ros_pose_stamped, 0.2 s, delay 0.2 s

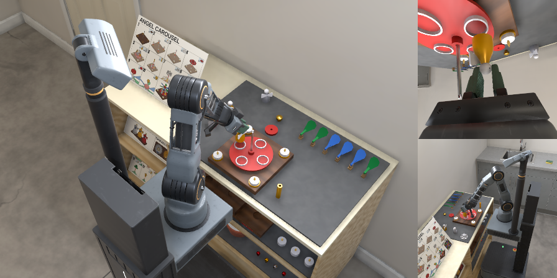R 442 86 152, 59 -26 -76, 40 92 0, 19. Base. Camera -457 -639 1421, 46 46 -76, 69 -72 -2
pose: {position: {x: 0.4422, y: 0.0856, z: 0.1516}, orientation: {x: 0.190, y: 0.919, z: -0.069, w: 0.338}}
gripper: {position: 0.0194}
base: {forward: 0.0000, left: 0.0000, turn_left: 0.000}

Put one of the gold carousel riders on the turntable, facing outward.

pose: {position: {x: 0.4361, y: 0.0806, z: 0.1413}, orientation: {x: 0.190, y: 0.920, z: -0.071, w: 0.336}}
gripper: {position: 0.0145}
